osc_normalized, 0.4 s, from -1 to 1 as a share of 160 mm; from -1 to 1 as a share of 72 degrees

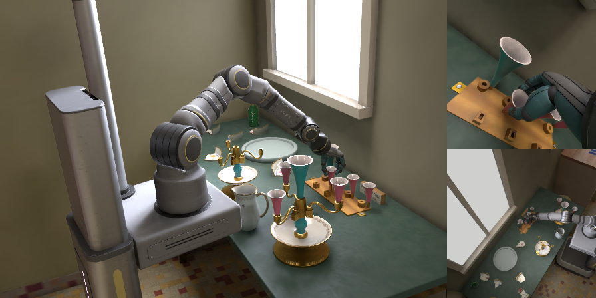R 645 88 75, 3 13 -99, 97 -26 0, 22, tips 13 21 105, 20 55 106, 6 55 105. Base. Camera -328 -958 761, 44 81 -38, 86 -50 -7

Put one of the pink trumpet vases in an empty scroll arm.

[0.000, 0.000, 0.000, 0.000, 0.000, 0.000, 0.87, 0.002, 0.025, -0.007, 0.002, -0.013, -0.004, 0.000, -0.006, -0.004, 0.000, 0.000, 0.000]
